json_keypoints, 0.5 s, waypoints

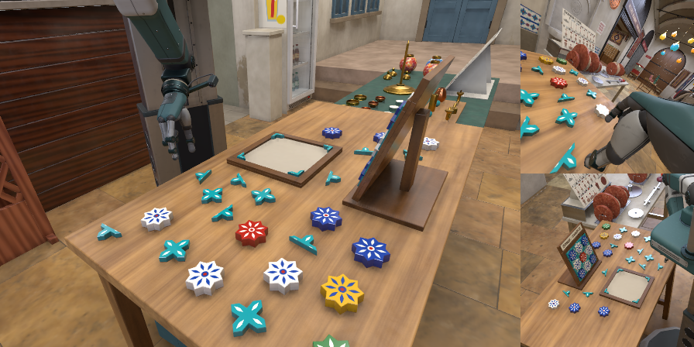R 283 -108 86, 31 1 -95, 69 -69 22, 44, tips 15 4 125, 15 81 125, 6 44 75. Base. Camera 954 -259 392, -77 41 -49, 48 87 -4
{"arm": {"points": [245.8, -109.3, 200.5, 260.7, -86.4, 79.4, 305.0, -130.2, 93.4], "thumb": [15.4, 3.5, 125.2], "index": [15.3, 81.0, 125.4], "middle": [6.0, 43.8, 74.8]}, "base": [0.0, 0.0, 0.000]}

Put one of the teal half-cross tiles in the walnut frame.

{"arm": {"points": [231.1, -108.4, 179.2, 251.7, -70.4, 65.3, 276.8, -104.8, 66.3], "thumb": [15.4, 20.1, 124.4], "index": [15.4, 67.7, 125.4], "middle": [6.0, 43.8, 74.7]}, "base": [0.1, 0.0, 0.000]}
